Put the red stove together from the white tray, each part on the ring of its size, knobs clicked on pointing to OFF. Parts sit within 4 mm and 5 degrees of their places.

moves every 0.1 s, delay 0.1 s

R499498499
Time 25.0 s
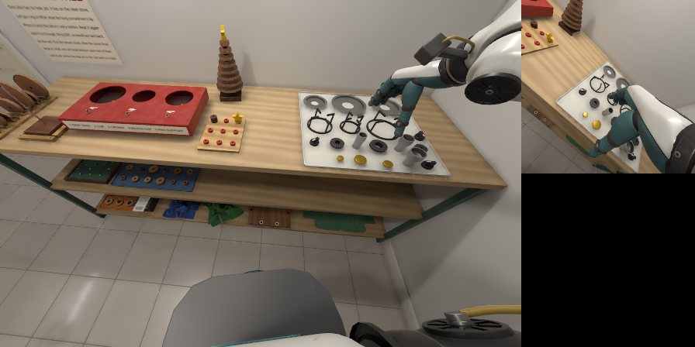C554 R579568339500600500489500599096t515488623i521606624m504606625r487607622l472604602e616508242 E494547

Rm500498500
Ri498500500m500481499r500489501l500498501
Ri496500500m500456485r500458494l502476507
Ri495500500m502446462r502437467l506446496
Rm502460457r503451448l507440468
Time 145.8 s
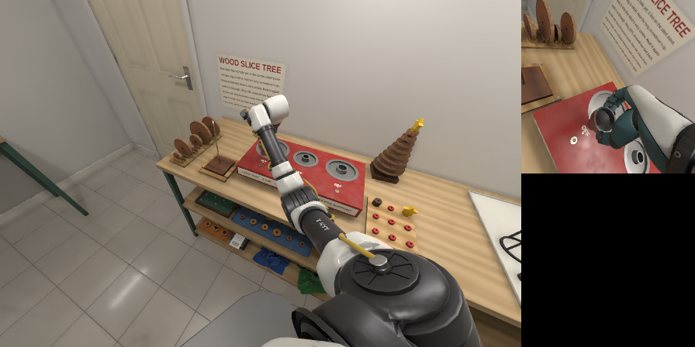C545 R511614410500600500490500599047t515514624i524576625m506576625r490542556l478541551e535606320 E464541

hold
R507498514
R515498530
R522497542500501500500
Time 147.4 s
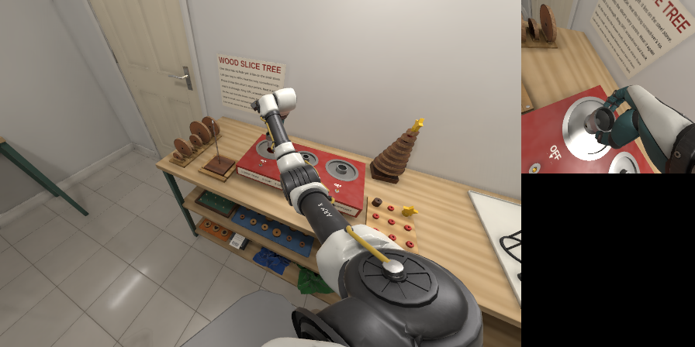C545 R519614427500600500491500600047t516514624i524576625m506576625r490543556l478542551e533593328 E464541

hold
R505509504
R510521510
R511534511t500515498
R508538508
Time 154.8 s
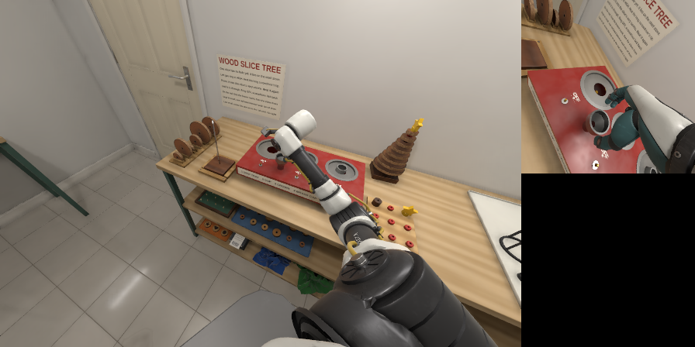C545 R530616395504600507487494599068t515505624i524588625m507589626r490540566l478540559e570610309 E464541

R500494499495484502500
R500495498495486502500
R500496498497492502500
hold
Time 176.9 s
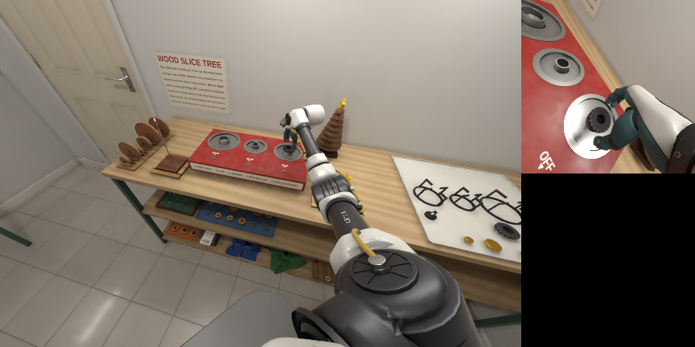C545 R542625423500600500475500597070t515504624i524589626m506589626r490540565l478539558e557598323 E464541

Rl500500501
hold
hold
hold
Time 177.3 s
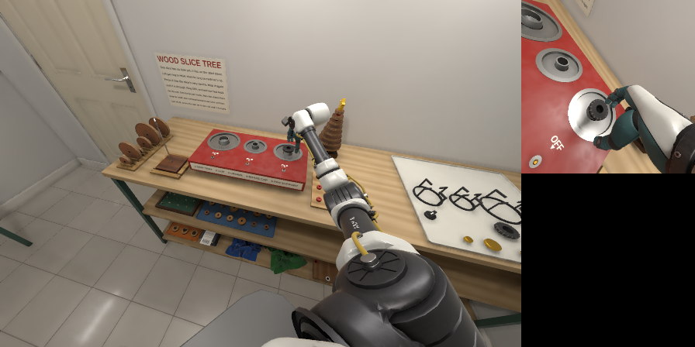C545 R544622418500600500481500598070t515504624i524589626m506589626r490540566l479539559e564601320 E464541

hold
hold
B499498499
B497495496
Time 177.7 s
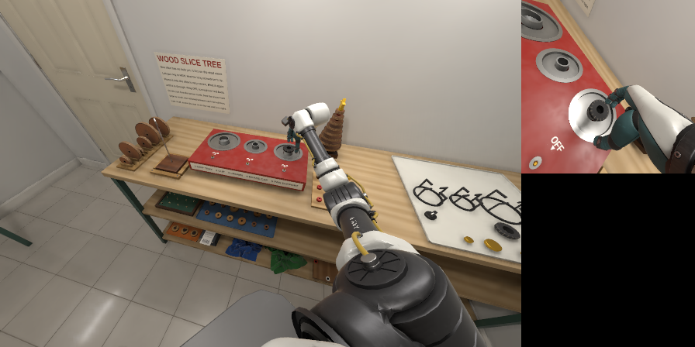C545 R544622418500600500481500598070t515504624i524589626m506589626r490540566l479539560e564600319 E464541

B495492493
B493489489
B491485486
B489482484
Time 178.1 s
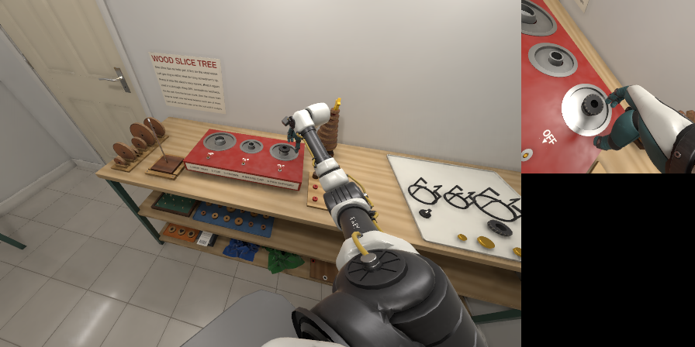C545 R545622418500600500480500598070t515504624i524589626m506589626r490540566l479539560e565600319 E464541

B488479481
B486476478
B484473476
B482471474
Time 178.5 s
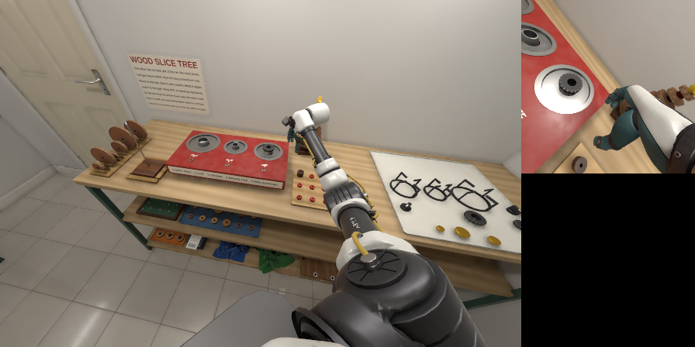C545 R545622418500600500481500598070t515504624i524589626m506589626r490540566l479539560e565600319 E464541

B480468471
B479466469
B478464468
B477462466
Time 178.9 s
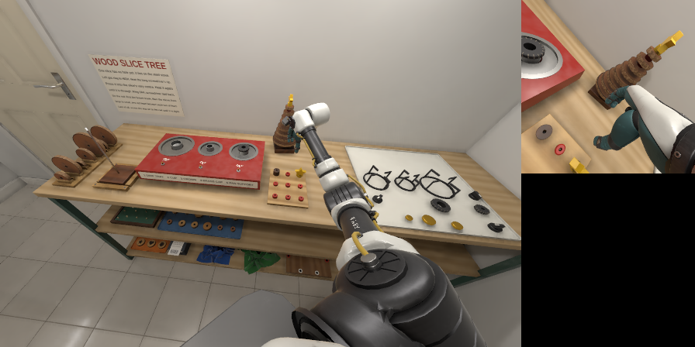C545 R545622418500600500480500598070t515504624i524589626m506589626r490540566l479539560e565600319 E464541

B476461464
B475460463
B474460463
B474459463
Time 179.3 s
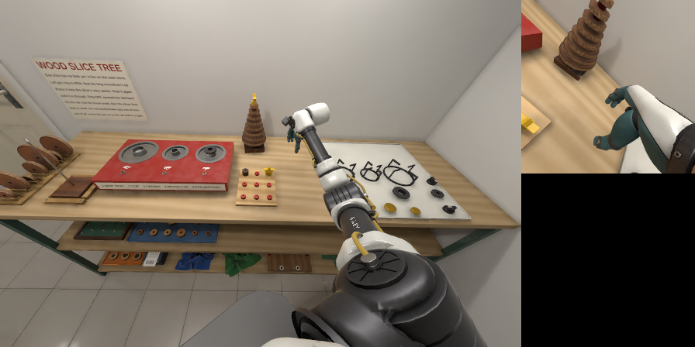C545 R545622418500600500480500598070t515504624i524589626m506589626r490540566l479539560e568600318 E464541

B474458462
B474458461
B474458462
B474458462
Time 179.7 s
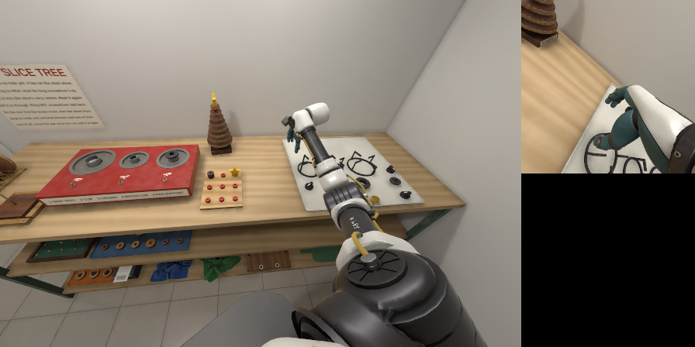C545 R544622418500600500480500598070t515504624i524589626m506589626r490540566l479539560e564600319 E464541

B475460463
B475460463
B476461465
B477463467
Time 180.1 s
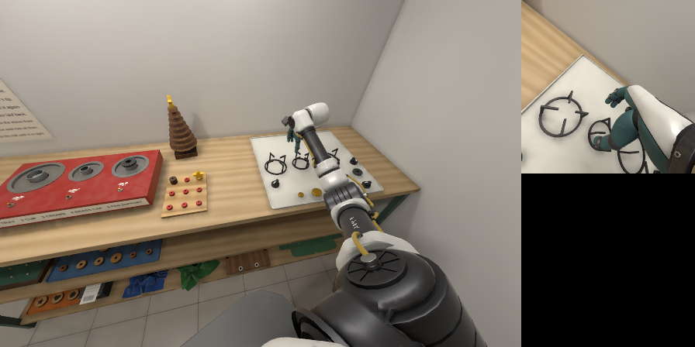C545 R544622417500600500480500598070t515504624i524589626m506589626r490540566l479539560e568600319 E464541

B478465468
B479467470
B481469472
B483472474
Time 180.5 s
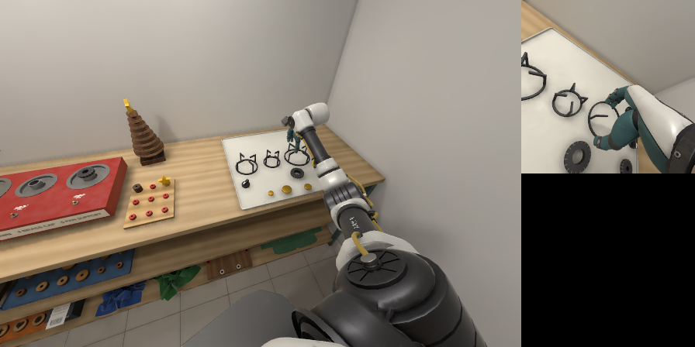C545 R544622418500600500480500598070t515504624i524589626m506589626r490540566l479539560e564600319 E464541

B485474477
B486477480
B488480482
B490483484
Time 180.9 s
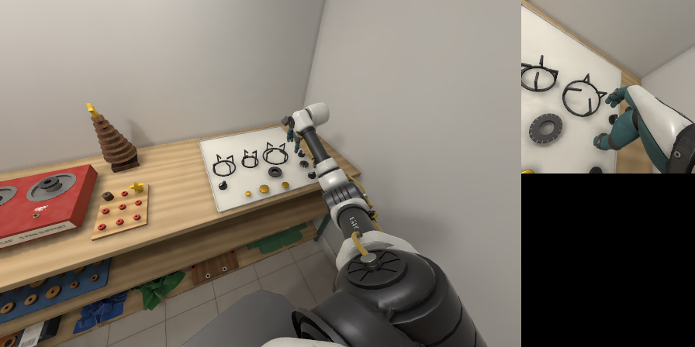C545 R544622418500600500480500598070t515504624i524589626m506589626r490540566l479539560e563601319 E464541

B492486487
B494489490
B496493494
hold
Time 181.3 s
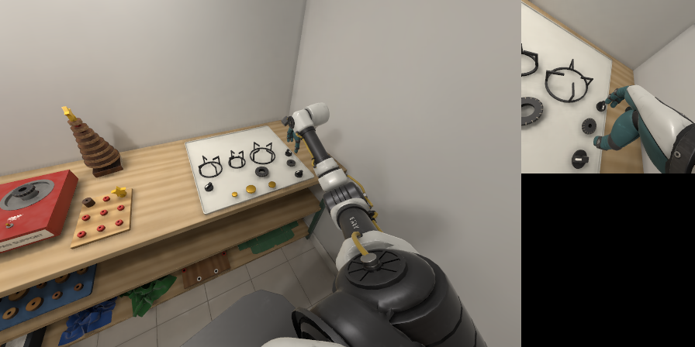C545 R544622418500600500480500598070t515504624i524589626m506589626r490540566l479539560e563601319 E464541

hold
hold
hold
hold
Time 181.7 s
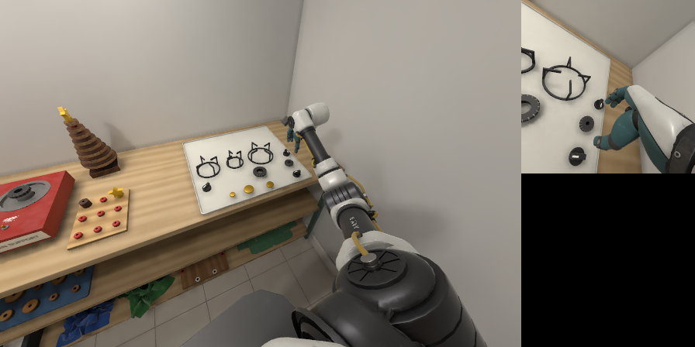C545 R544622418500600500480500598070t515504624i524589626m506589626r490540566l479539560e564601319 E464541

hold
hold
hold
R499501499t500501500m500499500
